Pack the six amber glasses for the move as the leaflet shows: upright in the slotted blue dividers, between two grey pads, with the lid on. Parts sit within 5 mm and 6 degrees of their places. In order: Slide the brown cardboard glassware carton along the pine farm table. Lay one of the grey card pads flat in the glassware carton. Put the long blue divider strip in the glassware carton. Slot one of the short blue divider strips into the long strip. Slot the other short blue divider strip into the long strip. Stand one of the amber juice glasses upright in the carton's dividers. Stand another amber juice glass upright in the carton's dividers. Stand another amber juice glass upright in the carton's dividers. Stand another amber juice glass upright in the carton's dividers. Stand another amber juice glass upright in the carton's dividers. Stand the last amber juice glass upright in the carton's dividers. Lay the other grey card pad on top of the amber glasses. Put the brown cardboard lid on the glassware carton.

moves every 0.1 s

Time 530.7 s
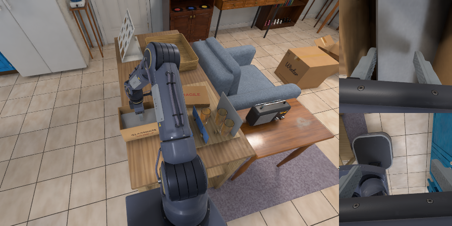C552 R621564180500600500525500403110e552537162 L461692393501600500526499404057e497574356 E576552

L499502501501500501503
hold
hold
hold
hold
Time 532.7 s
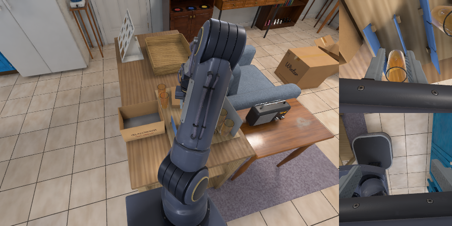C552 R621564180500600500525500403110e551537163 L527666387500600500600500491032e530550334 E576552

L561497492500467499500e535502487
L548497494500474499500
L534498496500482500500
L516499498500491500500
L504499499500497499500
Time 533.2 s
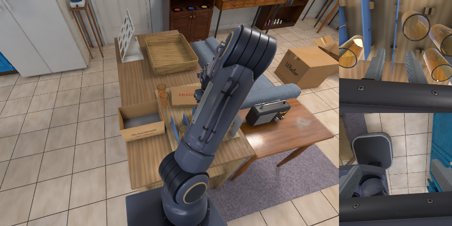C552 R621565180500600500525500403110e551537163 L546665385500600500596500527032e543551329 E576552

L499499499
hold
L499501499
L499509497
L500519494
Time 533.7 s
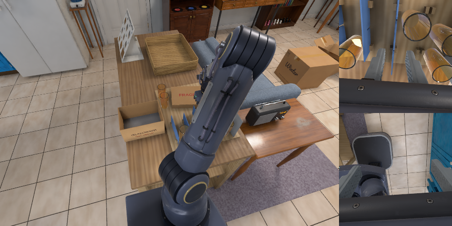C552 R621565180500600500525500403110e551537163 L547668384500600500596500527032e543552330 E576552

L501530492500501500500
L501538492
L500540494
L499538497
L499531499
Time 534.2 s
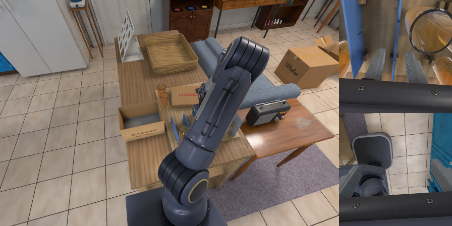C552 R621565180500600500525500403110e551537163 L547688381500600500597500526032e549562339 E576552

L499523500
L499512500
hold
hold
L500499499500500500468
L500499499
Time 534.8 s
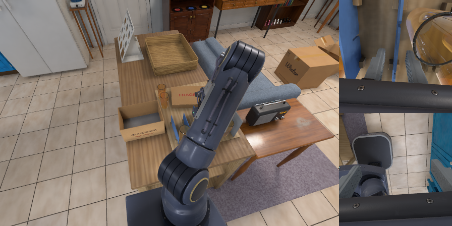C552 R621565180500600500525500403110e551537163 L547693381500600500597500526032e550567342 E576552

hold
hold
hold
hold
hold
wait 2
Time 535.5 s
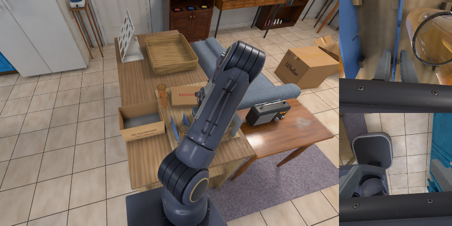C552 R621565180500600500525500403110e551537163 L547693381500600500597500526006e550567342 E576552

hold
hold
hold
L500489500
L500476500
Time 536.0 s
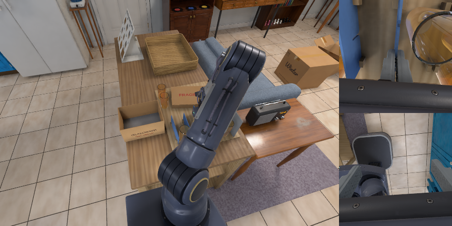C552 R621565180500600500525500403110e551537162 L547691381500600500597500526002e550565341 E576552

L500461499
L499450499
L495445500500502501500
L487447500500505501500
L469458501500512500500
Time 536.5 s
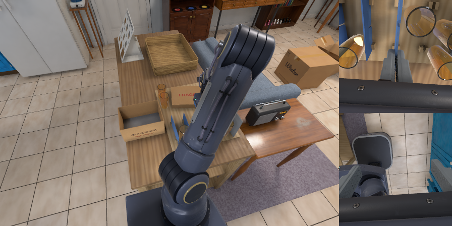C552 R621565180500600500525500403110e551537163 L545665382500600500597500522002e541549328 E576552

L452471502500519500500e464483491
L442484503500523500500
L439493504500525501500
L438497504500526501500
L437498504500526501500
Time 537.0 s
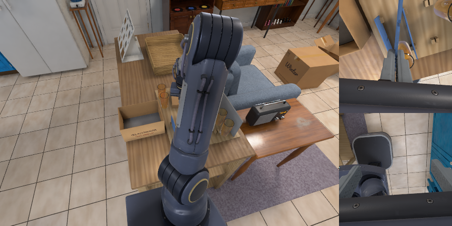C552 R621564180500600500525500403110e551537163 L515657383500600500598500479002e523544327 E576552

L437497504500526500500
L436497503500527500500
L437497503500527501500
L437497503500526501500
L440497503500525500500
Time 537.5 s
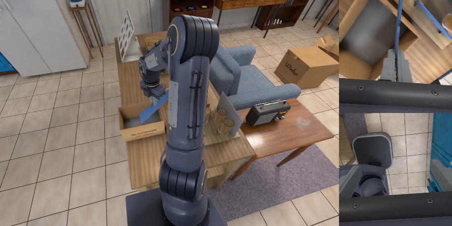C552 R621564180500600500525500403110e552537163 L480655385500600500576500435002e514548334 E576552

L445497503501523500500
L456498502501518500500
L470499501500513501500
L485499500500507501500
hold
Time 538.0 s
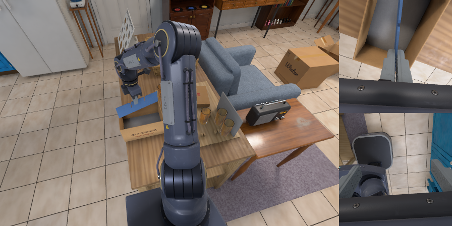C552 R621564180500600500525500403110e552537163 L460655386500600500554500416002e507553341 E576552

hold
hold
L499512500
L499526501
L500536501500502500500
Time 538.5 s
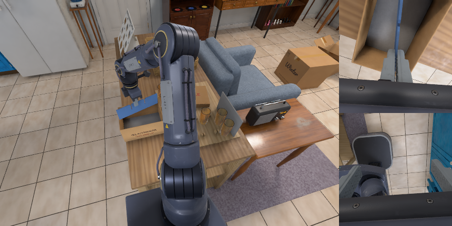C552 R621564180500600500525500403110e552537163 L460660387500600500553500416002e507556344 E576552

L499541501501506500500
L499543500501513500500e493523520
L499541499500519500500
L500540499500517500500
L500538499501512500500
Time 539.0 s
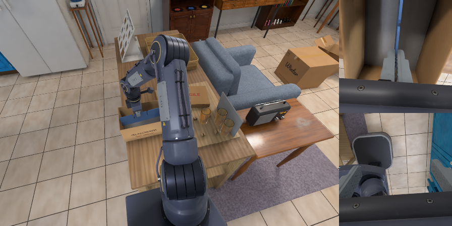C552 R621564180500600500525500403110e552537163 L460684387500600500532500405002e502568354 E576552

L500530499501506500500
L499519500
L499508500
L500502499500500500510
L501500499500500500506
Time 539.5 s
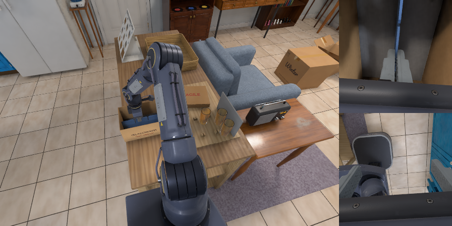C552 R621564180500600500525500403110e552537163 L460693387500600501527500404002e499574357 E576552

hold
hold
hold
hold
hold
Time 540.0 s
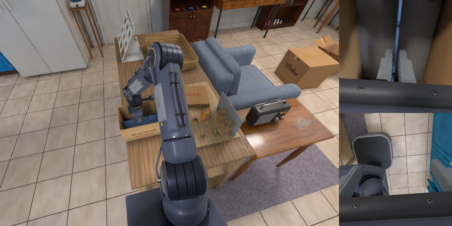C552 R621564180500600500525500403110e552537163 L460693387500600500527500404006e499574357 E576552

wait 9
L499499499500500500504
hold
hold
hold
L500500499500500500504
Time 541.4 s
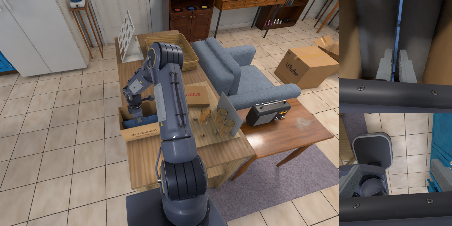C552 R621564180500600500525500403110e552537163 L460693387500600500527500404014e499574357 E576552

hold
hold
hold
L500487499
L500473499
L500461499
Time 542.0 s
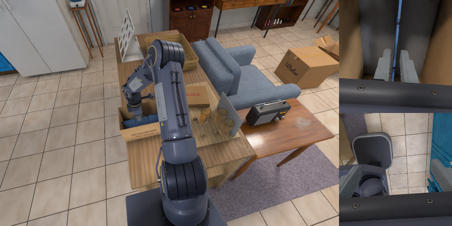C552 R621564180500600500525500403110e552537162 L460688387500600501527500404014e500570355 E576552

L502455498500499500500
L513456497499492500500
L526466495499483500505e524477482
L544483494500471500500
L559498493500461500508
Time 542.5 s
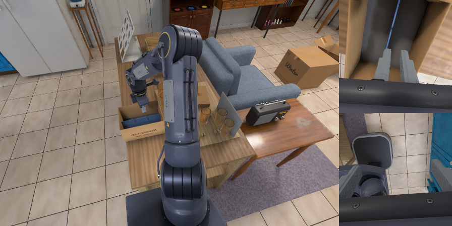C552 R621564180500600500525500403110e552537163 L472669386500600501551500414014e511556344 E576552

L565504492499457500500
L566505492499457500504
L566505492500457500500
L564505492500457500503
L561504492500459499500e541502488
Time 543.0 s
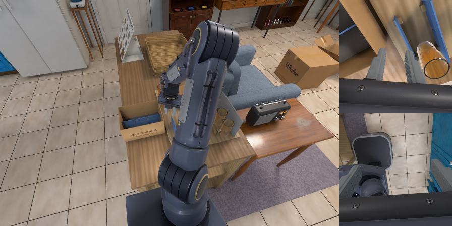C552 R621564180500600500525500403110e551537163 L507672382499600500598501478029e530552337 E576552

L558504493500461499500
L544503494500470500500
L529502496500480500500
L514500498500490499500
L504500499
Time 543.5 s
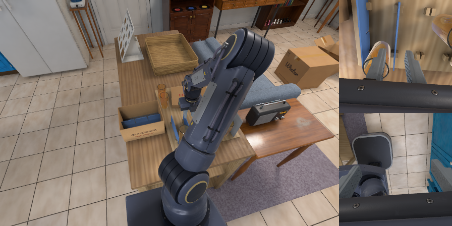C552 R621565180500600500525500403110e551537163 L528673380499600500596501526029e545555332 E576552

hold
hold
L498510504
L496521508
L496531511
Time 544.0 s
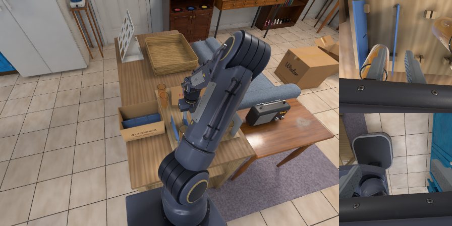C552 R621565180500600500525500403110e551537163 L528678382500600500596500526029e546558337 E576552

L496535511
L497531506
L498523502
L499512499
hold
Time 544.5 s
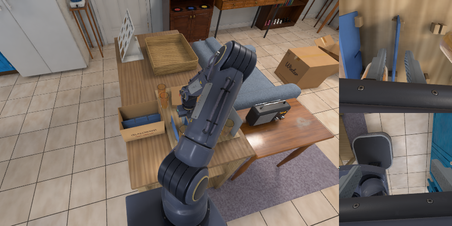C552 R621564180500600500525500403110e551537162 L527693385500600500596500526029e546569346 E576552

L499499499
L499499499501500500471
hold
hold
hold
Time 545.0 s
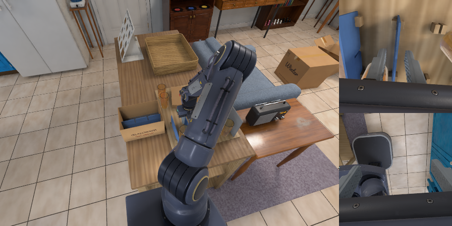C552 R621564180500600500525500403110e551537163 L527693385500600500596500526022e546569346 E576552

hold
hold
hold
hold
L500489500
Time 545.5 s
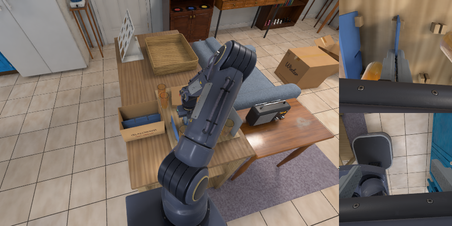C552 R621564180500600500525500403110e551537163 L527692384500600500596500526002e546569346 E576552

L501475500499501500500
L500459500
L500447500e497470471
L498442499e493468467
L493442499e486470469
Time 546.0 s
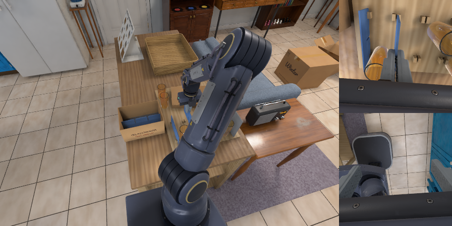C552 R621564180500600500525500403110e551537163 L527666385500600500597500525002e544555333 E576552

L476451501500502500500e478476479
L458464504500505500500
L445483505500507500500
L437499506500507500500
L434507506500507500500
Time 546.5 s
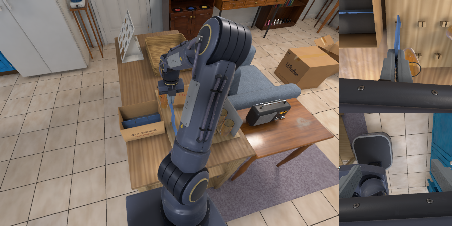C552 R621564180500600500525500403110e551537163 L501655387500600500599500515002e530548331 E576552

L434508506500508500500
L434507505500508501500
L435507505500508501500e480522529
L437507505501507500500e477524528
L441507504501507500500
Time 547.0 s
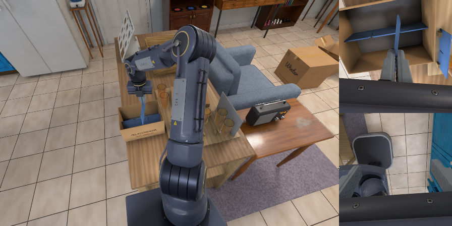C552 R621564180500600500525500403110e552537163 L466660390501600499600499500002e518559346 E576552

L453505503501506500500
L467503502500504501500
L484501500
L496500499
hold
hold
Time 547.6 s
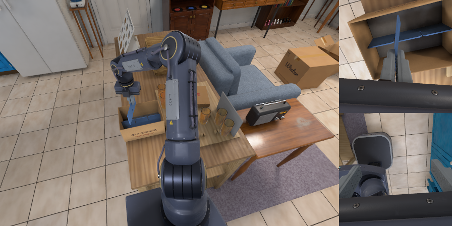C552 R621564180500600500525500403110e552537163 L454661391500600500600500495002e510565352 E576552

L502508500501499500500
L505517500501497499500
L503519500500490499500
L499517500500482500500
L498513500501480500500
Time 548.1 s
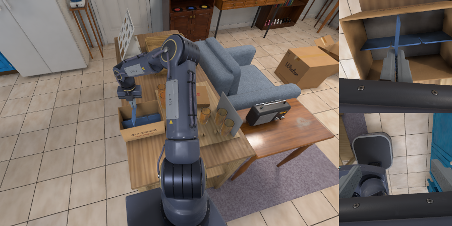C552 R621564180500600500525500403110e552537163 L455669391500600500599500511002e510569355 E576552

L498511499501483500500
L498511499500491500500
L499514499500497500500
L500517499
L500518499
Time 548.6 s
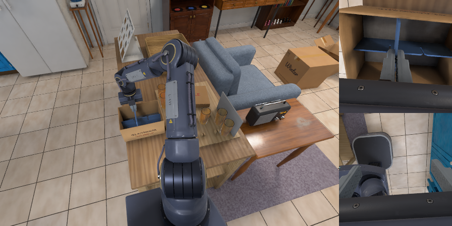C552 R621564180500600500525500403110e552537163 L455677391500600500596500527002e510574358 E576552

L500515499
L499512499e501510506
L495507498e499508504
L492504497
L494504498
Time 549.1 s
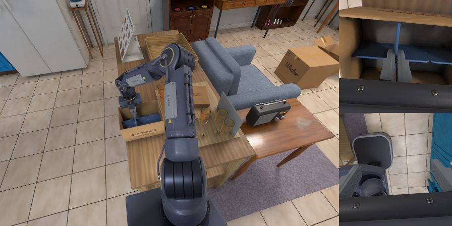C552 R621564180500600500525500403110e552537163 L453683391500600501596500527002e508579361 E576552

L498508499
L500515499
L500520499
L499519499
L500512499500500500514
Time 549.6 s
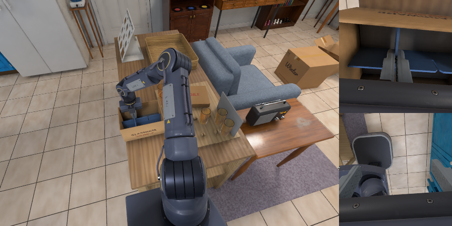C552 R621564180500600500525500403110e552537162 L452691391500600500596499527002e506584363 E576552

L500505499
hold
hold
hold
hold
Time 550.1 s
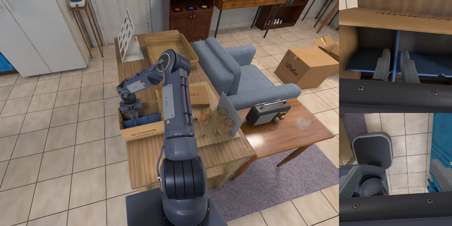C552 R621564180500600500525500403110e552537163 L452693391500600500596500527016e506585363 E576552

hold
hold
L500486499
L500472499
L499459499
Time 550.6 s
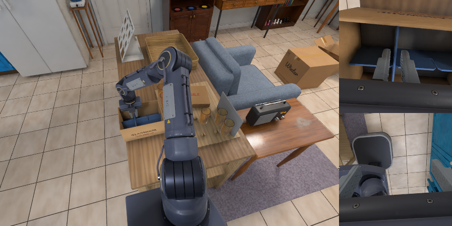C552 R621564180500600500525500403110e552537162 L452687391500600501596500527016e507581361 E576552

L502454497500500500503
L516458494
L533469490499500500506e526470481
L549486485e532473479
L560500482500500500509e532475477
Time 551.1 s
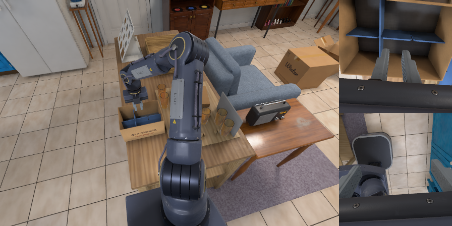C552 R621564180500600500525500403110e552537163 L465669387500600500596500527022e518564352 E576552

L567505480
L565506480499500500504
L563506481
L561505482
L548504485
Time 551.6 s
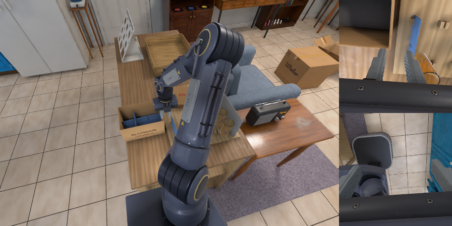C552 R621564180500600500525500403110e551537163 L501672377500600500596500527029e533554338 E576552

L533503490
L516501495
hold
hold
hold
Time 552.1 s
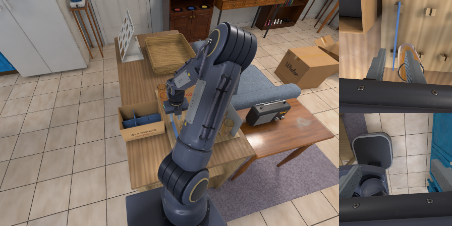C552 R621564180500600500525500403110e551537163 L510673375500600500596500527029e536553335 E576552

L499510504
L498521509
L496531512501500500500e505525525
L496536511
L498532506
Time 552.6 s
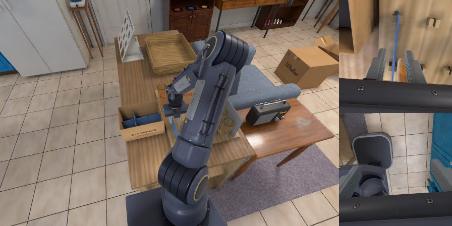C552 R621564180500600500525500403110e551537163 L509686379500600500596500527029e538563345 E576552

L499524502
L499512499
hold
L499499499
L499499499500501500471
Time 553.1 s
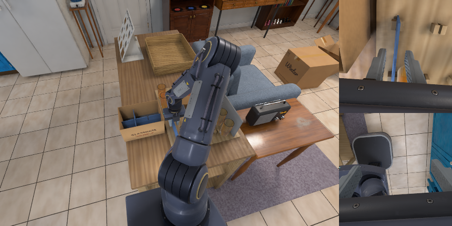C552 R621564180500600500525500403110e551537163 L509693380500600500596500527029e537567350 E576552

hold
L500499500
hold
hold
hold
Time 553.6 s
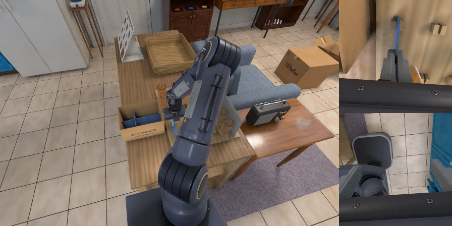C552 R621564180500600500525500403110e551537163 L509693380500600500597500526002e537567349 E576552

hold
hold
L499490499
L499478499500499499500
L500464498
L499454499
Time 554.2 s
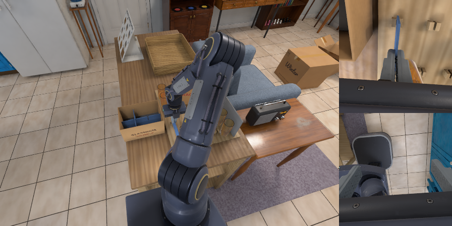C552 R621564180500600500525500403110e551537163 L509684380501600500596499527002e537561344 E576552

L496448500e498470469
L489447503500498500500e494474471
L474458509500494500500
L458472515499491500500
L448488519499489500500
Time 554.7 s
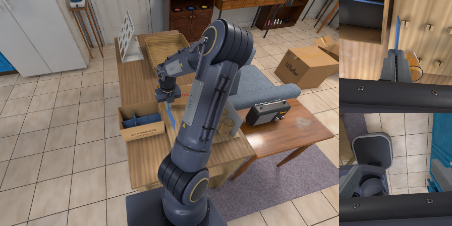C552 R621564180500600500525500403110e551537163 L499660384501600500594499534002e532551335 E576552

L445499521500488500500
L447503520501488500500
L450503518501489500500
L461502514500492500500
L474501509500494501500
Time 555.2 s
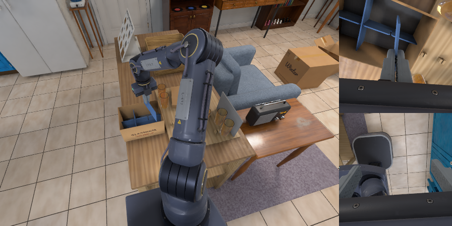C552 R621564180500600500525500403110e552537163 L472661393501600500585499552002e523563350 E576552

L486500504
L496500500501499500500
L500499499
hold
L500500499
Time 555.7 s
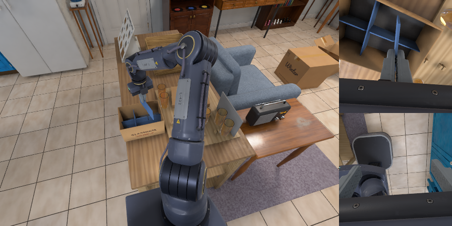C552 R621564180500600500525500403110e552537163 L469661395500600500583499555002e521565351 E576552

L500509500
L501517500500502501500
L502518501500510501500e502510508
L503516501500518500500
L503515501500520500500
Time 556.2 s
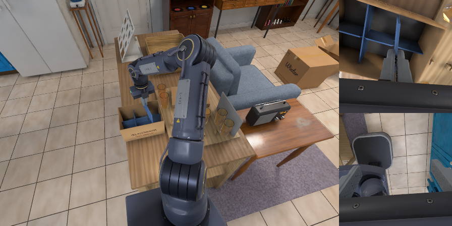C552 R621564180500600500525500403110e551537162 L470669396500600500591500542002e521569354 E576552

L502513500500517500500
L501512499500511500500
L500513499
L500514499
L500516499
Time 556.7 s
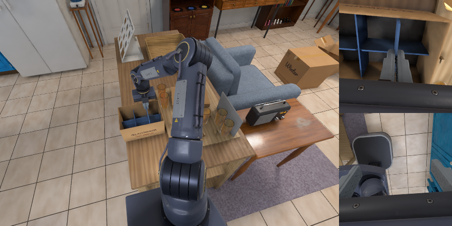C552 R621564180500600500525500403110e551537163 L470677396500600500597500526002e520572357 E576552

L499519499
L499522499
L500523500
L500522500
L500518499
